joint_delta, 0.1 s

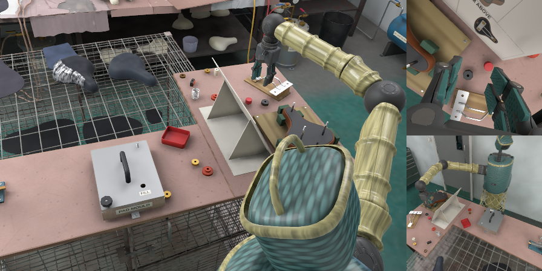R joints 118 53 62 69 -73 -92 -94, 852 -550 1051, 0 0 -100, 96 29 0, 49. Torso joints 567. Base. Camera -99 324 1906, 61 -39 -69, -48 -87 7

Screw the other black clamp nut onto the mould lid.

R465506499471486528392500
